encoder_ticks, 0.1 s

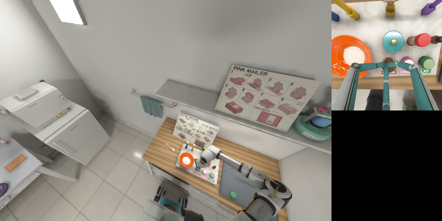R joints 82 46 -108 106 -103 68 10, 427 -142 57, 1 1 -100, -58 -81 -2, 1, tips 0 -10 196, 5 1 196, -5 1 196. Torso joints 441. Base. Camera 51 25 1165, 62 25 -74, 36 -93 0
2985,2568,822,3259,874,2825,2157,1,0,-10,196,5,1,196,-5,1,196,441,0,0,2048

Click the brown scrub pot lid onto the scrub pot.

2996,2577,824,3271,885,2846,2165,18,0,-19,200,16,9,199,-16,9,199,441,0,0,2048
